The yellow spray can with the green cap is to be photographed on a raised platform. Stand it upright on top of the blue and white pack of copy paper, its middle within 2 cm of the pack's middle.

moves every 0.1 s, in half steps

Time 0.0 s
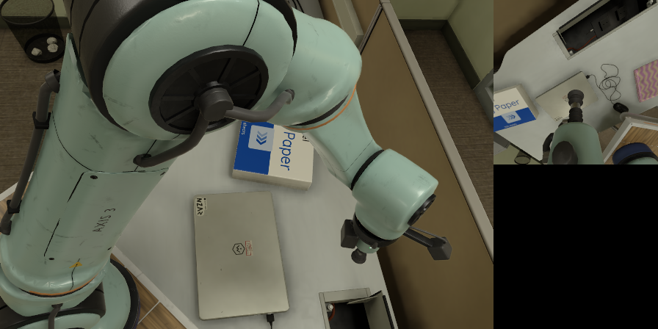C560 R565657297510599487482488402040e497539291

R498498499
R489498505
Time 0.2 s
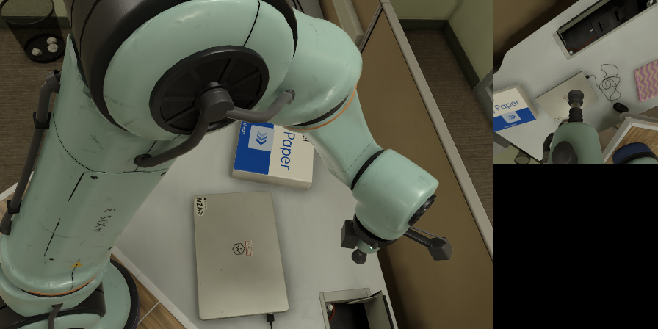C560 R565657297509599486482488402040e497539291

R476498513
R457498526
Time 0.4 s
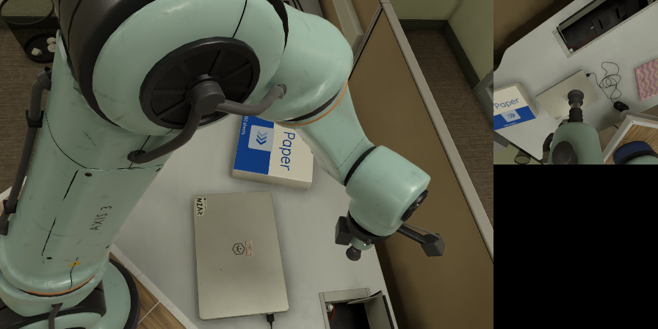C560 R562657298509599487482488402040e496539291

R437500541502500501500
R423500551
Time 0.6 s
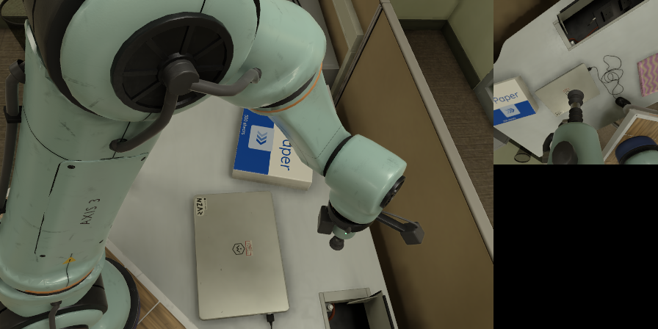C560 R555658303509599487482489402040e492537292

R415500558502500501500
R411500560503500502500
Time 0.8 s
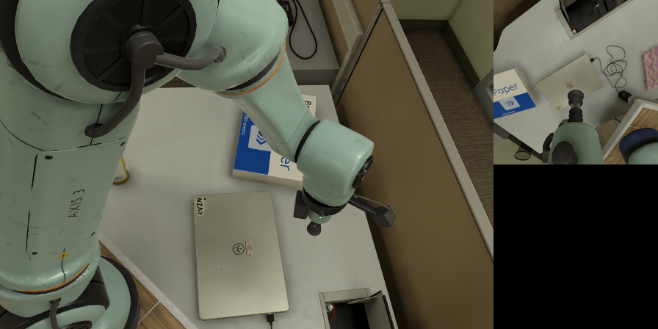C560 R545658310509599488483489402040e486536293

R410500559503500502500
R411502557503500502500
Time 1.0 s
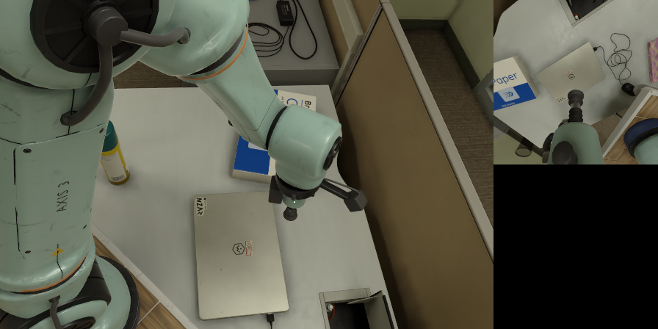C560 R535658316508599489483490402040e481534294

R411502557503500502500
R410502559505500503500
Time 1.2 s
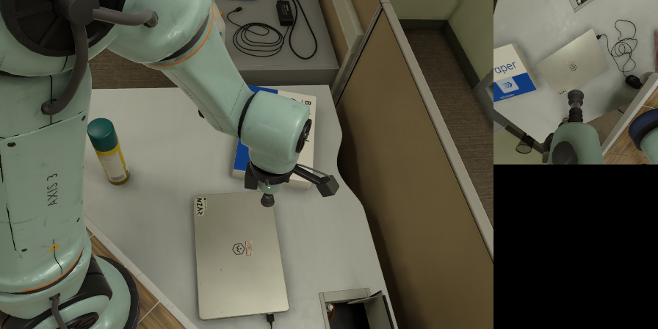C560 R525658322507599490483491402040e477533295

R410502559505500503500
R412502558503500502500
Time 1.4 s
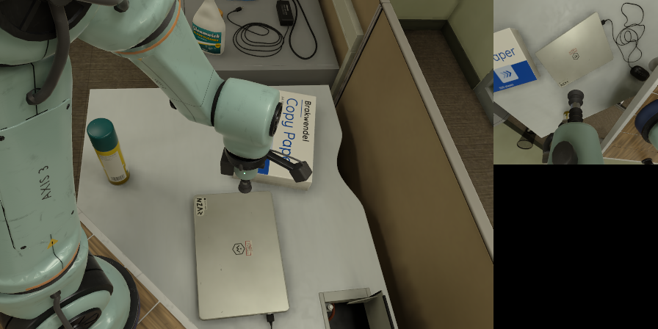C560 R515659329506599491483493402040e473532295

R412502558505500503500
R412502558505500503500
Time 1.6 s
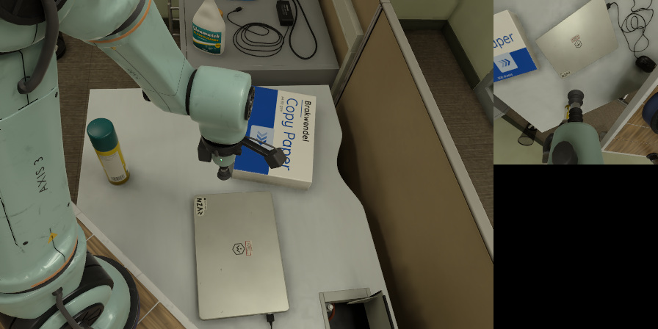C560 R505659335505600493483494402040e470532296

R411504557505500503500
R412504558505500503500
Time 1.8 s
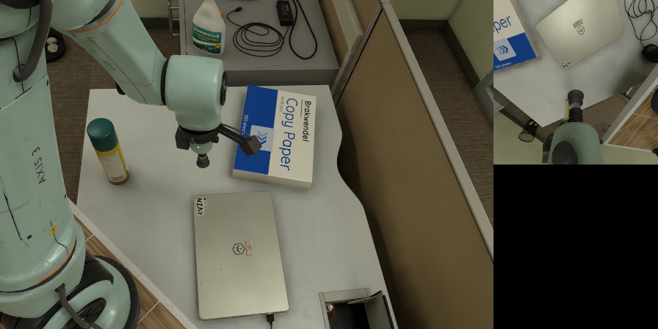C560 R496660341504600494483495402040e467532298

R411504560505500503500
R411504560
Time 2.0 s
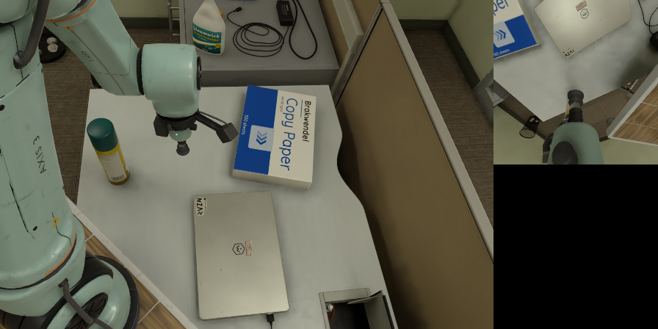C560 R486660348504600496483497402040e465532300

R411504557503500502500
R412506558505500503500
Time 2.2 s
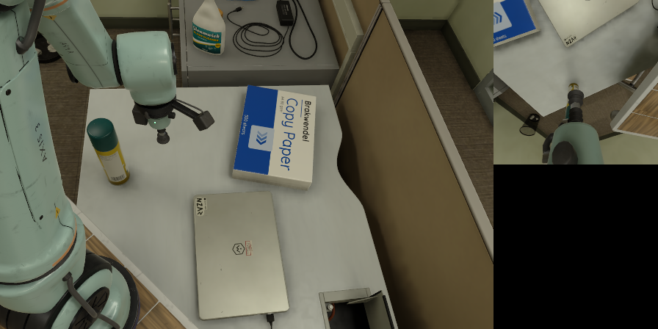C560 R476661354503600497483497402040e464533303

R412506558505500503500
R412508558
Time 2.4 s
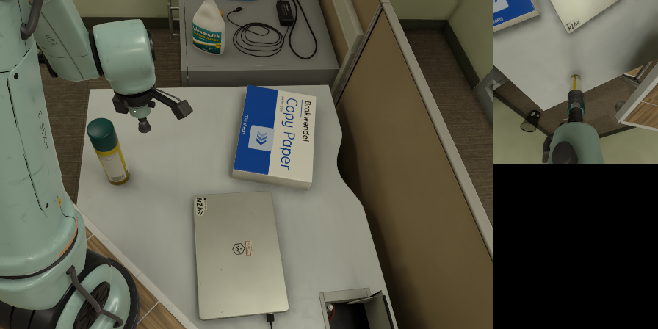C560 R466662361502600498483499401040e462534307

R412508558503500502500
R415510555
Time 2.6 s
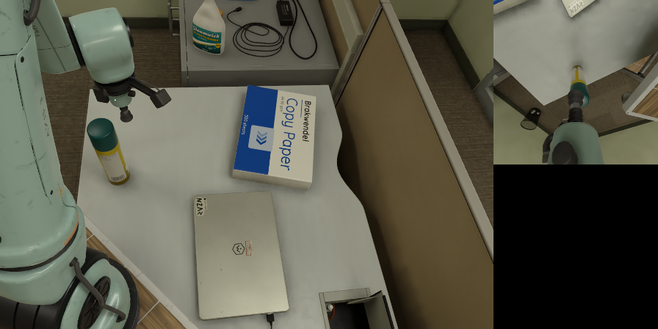C560 R456663367501600499483499401040e460536312

R421510549502500504500
R437510541
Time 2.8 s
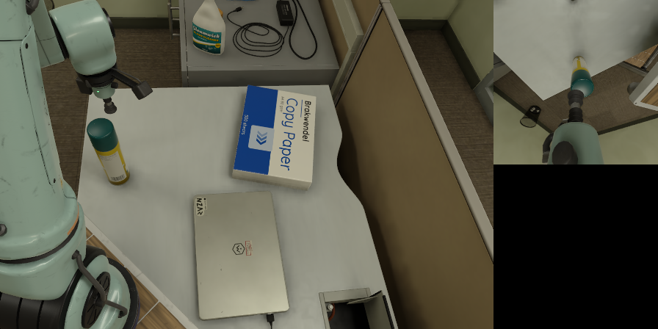C560 R448664372500600499483499401040e458538317

R458508529502500501500
R477504515
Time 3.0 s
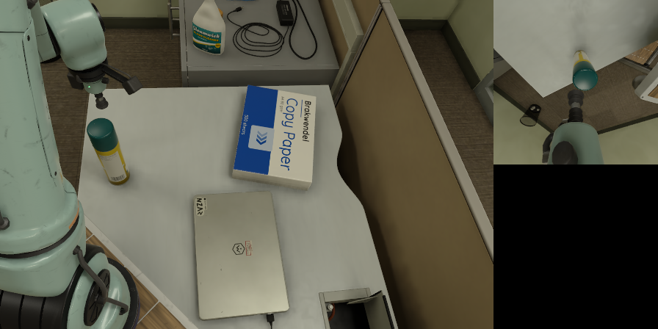C560 R444665375500600500483500401040e457539321

hold
hold
R500498497
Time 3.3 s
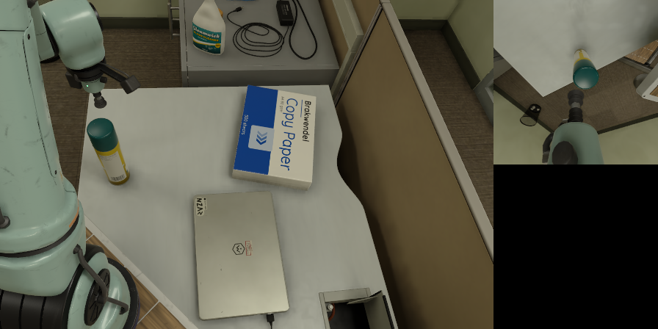C560 R444666375500600500483500401040e457539321

hold
hold
R498496496
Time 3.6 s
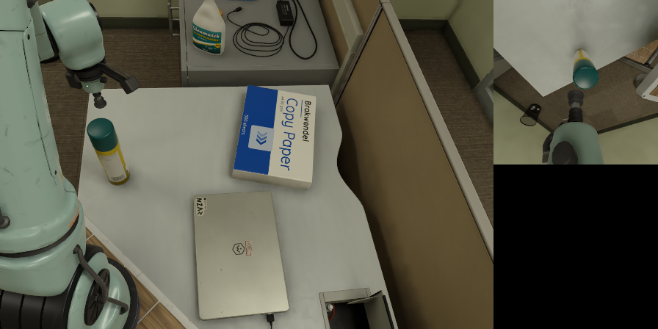C560 R443666375500600500483500401040e457539321

hold
hold
R500500497
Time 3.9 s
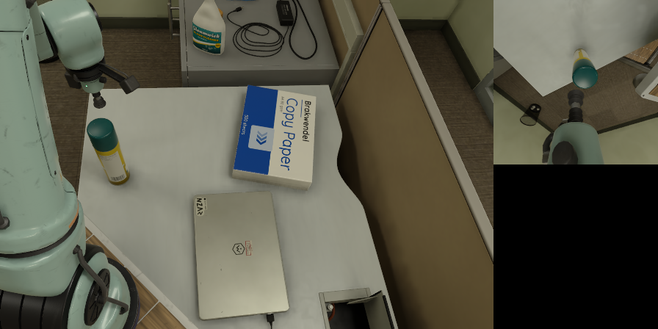C560 R443665375500600500483500401040e457539321

R495508489
R491518481500500500460
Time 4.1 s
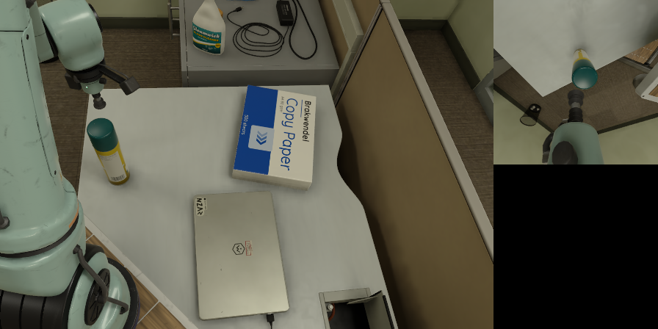C560 R443666374500600500483500401040e456539321

R488538479
R489554480
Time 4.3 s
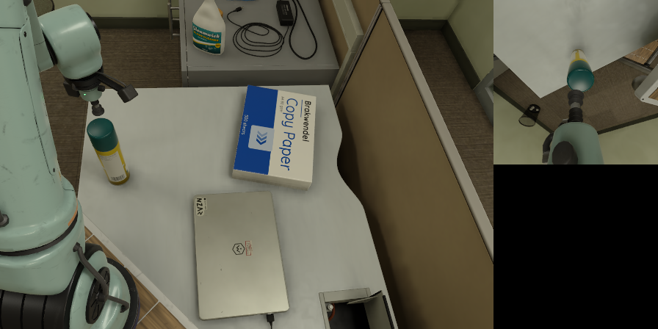C560 R442670372500600500483500401040e455540324

R492552487
R496540492
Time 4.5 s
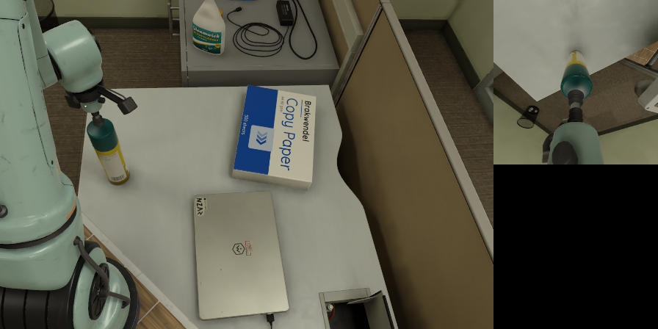C560 R441676371500600500483500401000e452543328

R498526496
R500516497501500498500
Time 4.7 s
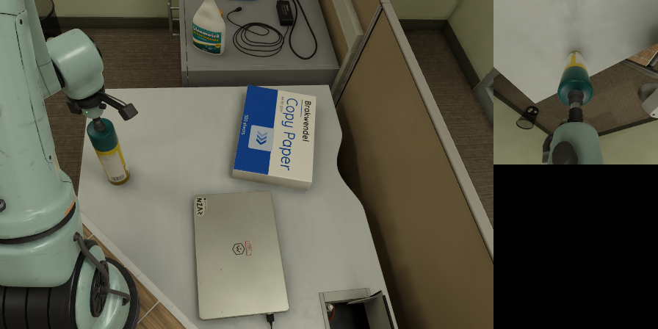C560 R441680370500600500483500401000e450545331

hold
R501504498
